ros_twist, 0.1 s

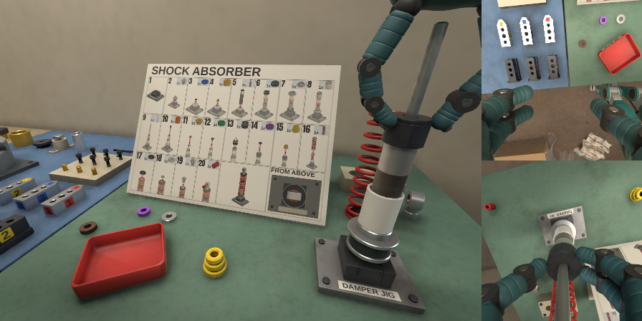R 460 -43 229, 1 -1 -100, 2 100 -1, 31, tips 0 -24 145, 12 23 146, -12 25 147. L 316 464 308, 0 0 -100, 0 -100 0, 60, tips 0 39 145, 12 -38 146, -12 -38 146. Base. Head 22 25. Camera 193 34 277, 84 34 -42, 37 -93 0

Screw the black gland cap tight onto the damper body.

right_twist: {linear: {x: 0.001, y: -0.007, z: 0.001}, angular: {x: 0.01, y: 0.00, z: 0.97}}
right_gripper: {position: 0.035}
right_thumb: {thumb_x: 0.000, thumb_y: -0.017, thumb_z: 0.002}
right_index: {index_x: 0.000, index_y: 0.017, index_z: 0.001}
right_middle: {middle_x: 0.000, middle_y: 0.018, middle_z: 0.001}
left_twist: {linear: {x: 0.000, y: 0.000, z: 0.000}, angular: {x: 0.00, y: 0.00, z: 0.00}}
left_gripper: {position: 0.060}
left_thumb: {thumb_x: 0.000, thumb_y: 0.000, thumb_z: 0.000}
left_index: {index_x: 0.000, index_y: 0.000, index_z: 0.000}
left_middle: {middle_x: 0.000, middle_y: 0.000, middle_z: 0.000}
cmd_vel: {linear: {x: 0.000, y: 0.000}, angular: {z: 0.00}}
head: {pan: 0.00, tilt: 0.00}
